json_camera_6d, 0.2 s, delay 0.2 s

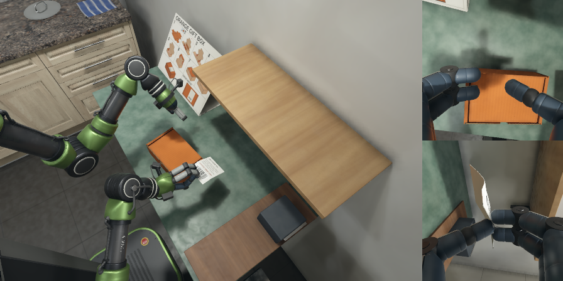R -42 105 770, 88 -28 38, 13 -63 -76, 0, tips 0 -7 129, 12 6 130, -12 6 130. L -124 -101 916, 27 37 89, 66 60 -45, 26, tips 0 22 130, 12 -21 131, -12 -21 131. Base. Camera 925, 1 -53 -85
{"right": {"position": [-0.042, 0.105, 0.770], "rotation": [-0.454, -0.722, 0.523, 0.132, -0.634, -0.762], "gripper": 0.000, "thumb": [0.000, -0.007, 0.129], "index": [0.012, 0.006, 0.130], "middle": [-0.012, 0.006, 0.130]}, "left": {"position": [-0.124, -0.101, 0.916], "rotation": [0.706, -0.703, 0.086, 0.657, 0.604, -0.451], "gripper": 0.026, "thumb": [0.000, 0.022, 0.130], "index": [0.012, -0.021, 0.131], "middle": [-0.012, -0.021, 0.131]}, "base": [0.000, 0.000, 0.000]}

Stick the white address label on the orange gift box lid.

{"right": {"position": [-0.040, 0.107, 0.768], "rotation": [-0.454, -0.721, 0.523, 0.131, -0.635, -0.762], "gripper": 0.000, "thumb": [0.000, -0.002, 0.126], "index": [0.012, 0.002, 0.127], "middle": [-0.012, 0.002, 0.128]}, "left": {"position": [-0.122, -0.099, 0.914], "rotation": [0.706, -0.703, 0.085, 0.657, 0.606, -0.448], "gripper": 0.026, "thumb": [0.000, 0.022, 0.130], "index": [0.012, -0.021, 0.130], "middle": [-0.012, -0.021, 0.131]}, "base": [0.000, 0.013, 0.000]}
